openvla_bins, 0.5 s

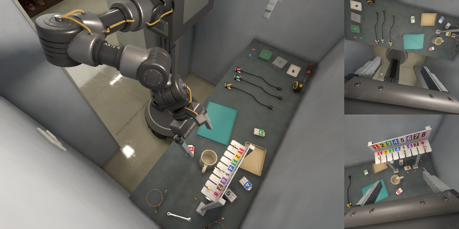R 91 82 617, 46 70 55, -59 70 -40, 110. L 358 -380 654, 0 49 87, -61 69 -39, 110. Base. Camera 1018, 0 -49 -87

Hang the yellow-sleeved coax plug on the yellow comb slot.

178 132 145 134 120 131 114 128 128 128 128 128 128 255 128 128 128
